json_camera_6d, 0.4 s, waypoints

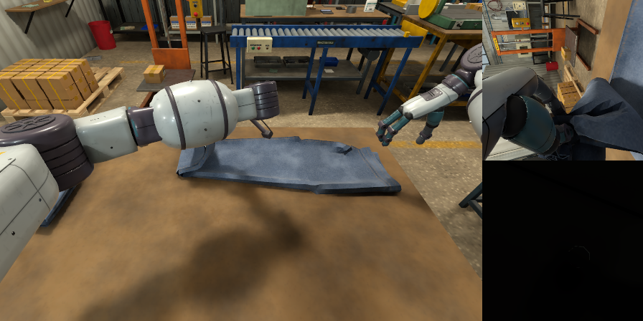R 502 -66 718, 0 74 68, -100 1 0, 90, tips 21 3 153, 30 113 155, 6 113 155. L -125 -124 746, -84 40 36, 1 68 -74, 0, tips 27 -58 151, 30 -83 154, 6 -72 157. Base. Head 0 43. Camera 592, 0 -73 -68
{"right": {"position": [0.502, -0.066, 0.718], "rotation": [0.008, 0.678, -0.735, -1.000, 0.006, -0.005], "gripper": 0.090, "thumb": [0.021, 0.003, 0.153], "index": [0.030, 0.113, 0.155], "middle": [0.006, 0.113, 0.155]}, "left": {"position": [-0.125, -0.124, 0.746], "rotation": [0.538, 0.618, 0.573, 0.005, 0.677, -0.736], "gripper": 0.000, "thumb": [0.027, -0.058, 0.151], "index": [0.030, -0.083, 0.154], "middle": [0.006, -0.072, 0.157]}, "base": [0.000, 0.000, 0.000], "head": [-0.001, 0.750]}

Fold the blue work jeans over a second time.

{"right": {"position": [0.502, -0.066, 0.718], "rotation": [0.008, 0.677, -0.736, -1.000, 0.006, -0.005], "gripper": 0.090, "thumb": [0.021, 0.003, 0.153], "index": [0.030, 0.113, 0.154], "middle": [0.006, 0.113, 0.155]}, "left": {"position": [-0.086, -0.099, 0.767], "rotation": [0.539, 0.617, 0.573, 0.003, 0.679, -0.734], "gripper": 0.000, "thumb": [0.026, -0.086, 0.136], "index": [0.029, -0.067, 0.149], "middle": [0.007, -0.053, 0.148]}, "base": [0.000, 0.000, 0.000], "head": [-0.001, 0.750]}
